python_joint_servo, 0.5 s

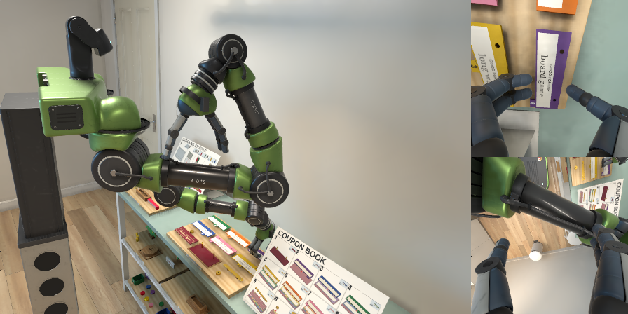R joints 29 78 129 20 115 -14, 232 -344 1450, 0 0 -100, 100 0 0, 126, tips 0 -75 146, 12 74 147, -12 74 147. L joints -35 41 45 -31 -59 -126, 656 -120 847, 0 0 -100, 99 15 0, 48, tips 0 33 130, 12 -32 131, -12 -32 131. Torso joints 651. Base. Camera -65 -999 1707, 50 79 -35, 86 -51 6
right.servo_j([0.502, 1.365, 2.259, 0.349, 2.001, -0.246])
right.gripper.move(0.126)
right.move_thumb(0.000, -0.075, 0.146)
right.move_index(0.012, 0.074, 0.147)
right.move_middle(-0.012, 0.074, 0.147)
left.servo_j([-0.608, 0.714, 0.787, -0.547, -1.024, -2.206])
left.gripper.move(0.048)
left.move_thumb(0.000, 0.033, 0.130)
left.move_index(0.012, -0.032, 0.131)
left.move_middle(-0.012, -0.032, 0.131)
torso.move(0.651)
base.move(0.000, 0.000, 0.000)

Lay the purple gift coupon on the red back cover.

left.servo_j([-0.607, 0.731, 0.710, -0.570, -0.977, -2.161])
